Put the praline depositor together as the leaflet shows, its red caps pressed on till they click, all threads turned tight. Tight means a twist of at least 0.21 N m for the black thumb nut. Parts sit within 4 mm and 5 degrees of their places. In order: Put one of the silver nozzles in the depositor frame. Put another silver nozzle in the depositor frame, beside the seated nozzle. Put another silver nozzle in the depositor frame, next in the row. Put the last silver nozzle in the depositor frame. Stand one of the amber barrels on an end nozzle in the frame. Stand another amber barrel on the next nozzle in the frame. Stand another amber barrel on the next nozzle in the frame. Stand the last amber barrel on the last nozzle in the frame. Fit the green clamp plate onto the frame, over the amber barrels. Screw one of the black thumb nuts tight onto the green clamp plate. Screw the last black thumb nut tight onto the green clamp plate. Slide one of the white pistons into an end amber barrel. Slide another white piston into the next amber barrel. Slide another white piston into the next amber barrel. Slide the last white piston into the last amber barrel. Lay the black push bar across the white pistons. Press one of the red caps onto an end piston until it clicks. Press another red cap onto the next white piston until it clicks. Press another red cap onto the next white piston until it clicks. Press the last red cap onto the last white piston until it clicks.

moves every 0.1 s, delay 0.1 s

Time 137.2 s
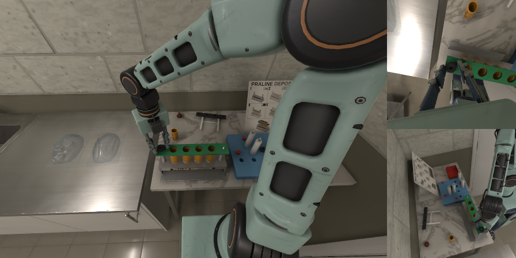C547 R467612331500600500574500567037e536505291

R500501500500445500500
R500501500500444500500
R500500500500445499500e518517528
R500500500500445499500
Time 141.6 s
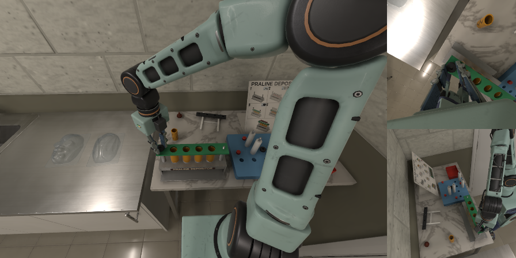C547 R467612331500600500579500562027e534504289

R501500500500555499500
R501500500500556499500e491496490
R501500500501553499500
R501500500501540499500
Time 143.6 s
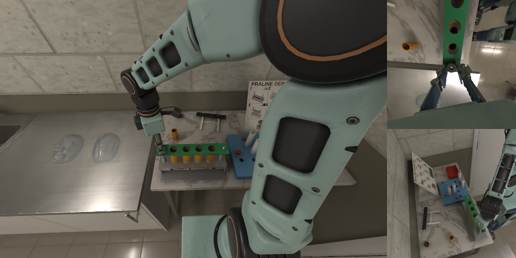C547 R467613331500600500538500407032e526502280

R499500500500456500500
R500500501500447500500
R500500500500444500500
R500500500500444499500e508503510
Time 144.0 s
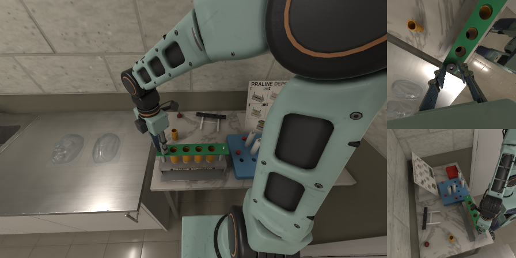C547 R467613332500600501586501449037e529502283

R500500500499444499500
R500500500499444500500
R500500500500445500500
R500500500500445500500e513505515
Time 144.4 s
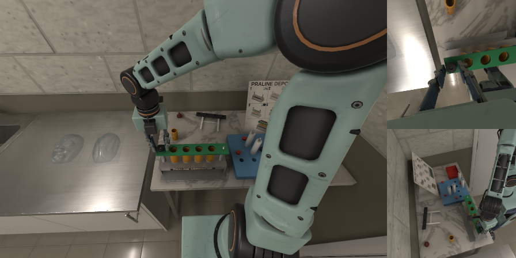C547 R467613331500600500595500531037e532504287

R500500500499445500500
R500500500499444500500
R500500500500444500500e517512523
R500500500500445500500
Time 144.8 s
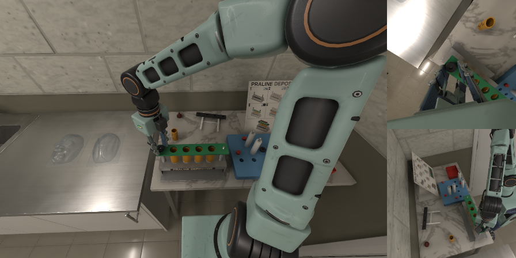C547 R467613331500600500539500592037e540508296

R500501500500445500500
R500500500500445500500e517519528
R500500500500445499500
R500500501500445499500
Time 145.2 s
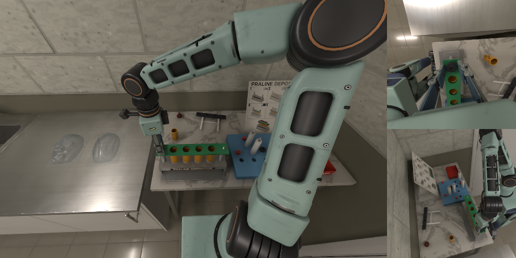C547 R467613331500600501458499591037e547516308

R499500500499445500500
R500500499499444500500e513528528
R500501500500445500500
R500501500500446500500
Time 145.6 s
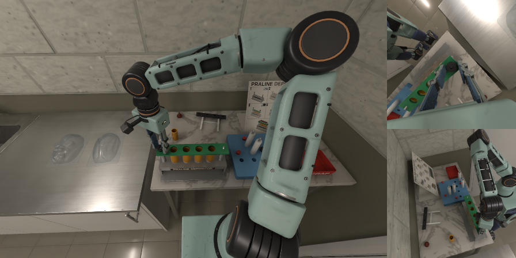C547 R467612331500600500404500528037e553527320

R500500499500445499500
R500500500500444499500e504529523
R499500500500445500500
R500501500500444500500
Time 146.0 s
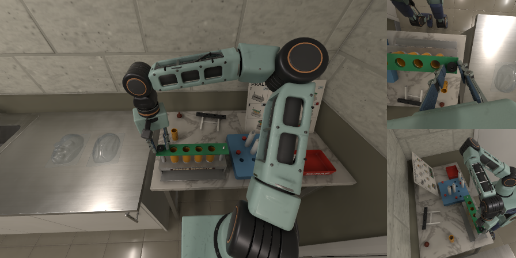C547 R467613331500600500415500448037e555539329

R500501499500448499500
R500500500500469499500
R500500500500489500500
Re500504502
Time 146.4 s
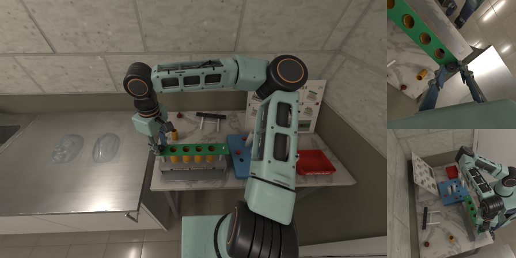C547 R467613331500600501460501408037e555545333

R500500500
hold
R500500500500501500485
R500500500500502500500
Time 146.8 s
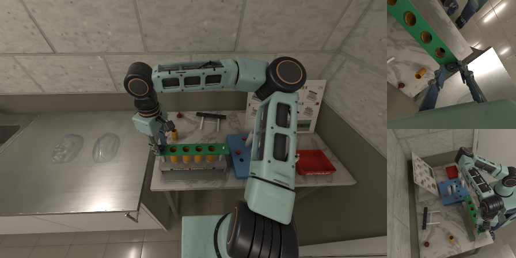C547 R467613331500600501460501408037e555546334

R500500500500506500500
R500500500500524500500
R501500500500543500500
R501500500500552500500e499476484
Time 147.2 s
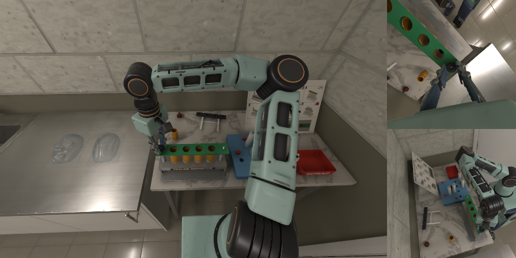C547 R467613331500600500438500421027e554540330

R501500501500555500493
R501500501500556500504
R501500500500556500500e495473479
R501500500501557500500
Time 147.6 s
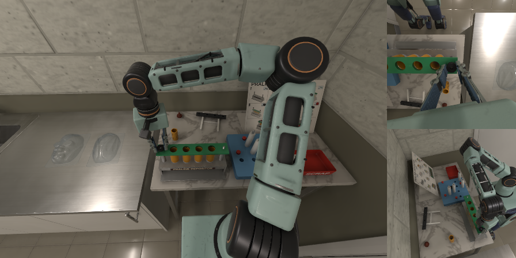C547 R467613331500600500400500493027e553529322

R501500500501555500500
R501500500501555500500
R501500500501556500500e488476474
R501500500501557500500
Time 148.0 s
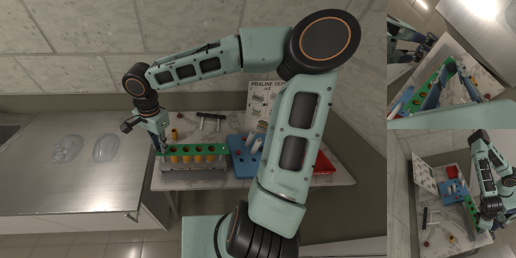C547 R467613331500600500428500570027e549518311

R501500500500556500500
R501500500500556499500
R501500500501554499500
R501500500501546499500e485487478
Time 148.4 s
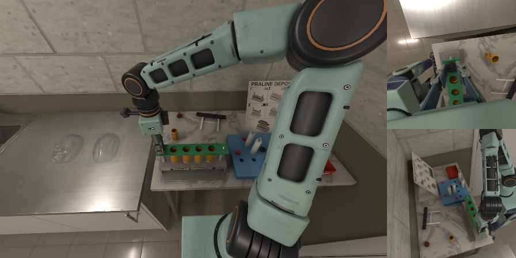C547 R467613331500600500505500600027e541509299

R501500500501537499500
R501500500500526500500
R501500500500517500500
R501500500500509499500
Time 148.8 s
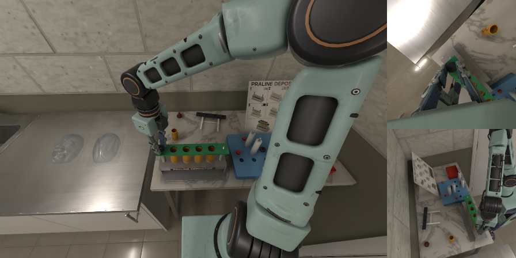C547 R467613331500600500551500586027e538506294

R500500500500500500500
hold
hold
hold
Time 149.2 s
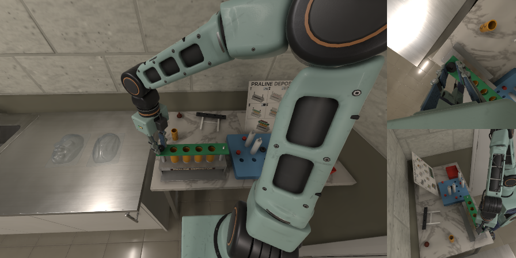C547 R467613331500600500553500585027e537506294

hold
hold
R501500500500501500500
R501500500500503500500
R501500500500504500500
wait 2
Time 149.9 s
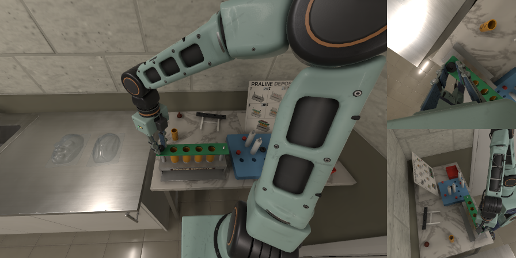C547 R467613331500600500555500583027e537506293

R501500500500502500514
hold
R500500500500501500500
hold
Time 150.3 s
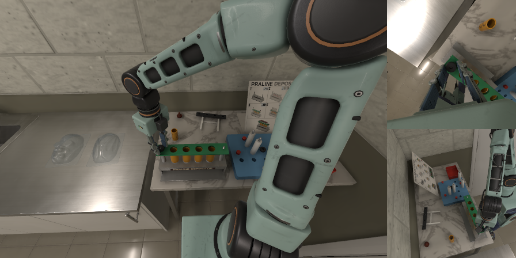C547 R467613331500600500556500583041e537506293

R499500500500493500500
R500500500500482500500
R500500500500467500500
R500500500500453500500e516513523
